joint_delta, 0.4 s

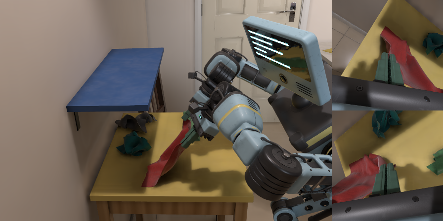R joints 155 26 -86 108 -103 91 -78, 580 -68 161, 62 1 -79, -27 -94 -22, 2. L joints 153 33 -85 112 76 -92 98, 580 116 159, 62 1 -78, 27 -94 21, 2. Torso joints 175. Base. Camera 563 1013 715, 7 -90 -44, -100 -6 -5

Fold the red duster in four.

R520500516493495511526501 L517497520490495487528501 B500500500
